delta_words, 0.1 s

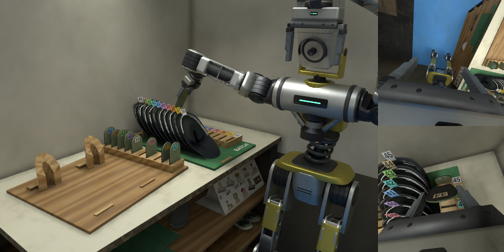R -24 391 1736, -46 80 37, 63 0 78, 74. L 311 97 844, 0 100 0, -78 0 63, 110. Base. Camera 628, 0 31 95, 100 -1 0

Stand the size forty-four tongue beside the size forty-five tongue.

R right 2 down 50 away 6 tipaway 0 close 10 L right 0 B500500500
